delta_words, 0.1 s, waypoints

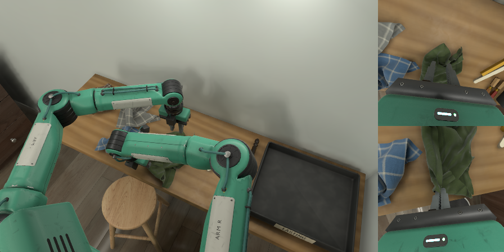R -158 879 472, 27 95 17, 89 -17 -43, 3. L -47 849 617, 4 100 0, 93 -4 -38, 28. Base. Camera 927, 0 80 60, 100 0 0

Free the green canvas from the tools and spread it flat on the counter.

R right 0 tipaway 0 close 3 L left 6 down 10 near 2 ccw 12 tipleft 1 B500499500
